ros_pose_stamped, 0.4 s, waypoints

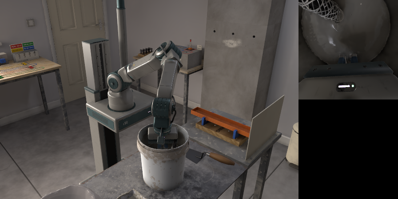R 573 -197 929, -7 10 -99, -72 -70 -1, 11. Base. Camera 1146 -819 1567, -65 63 -42, 70 71 -2
pose: {position: {x: 0.5725, y: -0.1967, z: 0.9288}, orientation: {x: -0.920, y: 0.388, z: 0.053, w: 0.030}}
gripper: {position: 0.0110}
base: {forward: 0.0000, left: 0.0000, turn_left: 0.000}

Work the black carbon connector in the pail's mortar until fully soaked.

pose: {position: {x: 0.5970, y: -0.2209, z: 0.9273}, orientation: {x: -0.921, y: 0.388, z: -0.033, w: -0.009}}
gripper: {position: 0.0319}
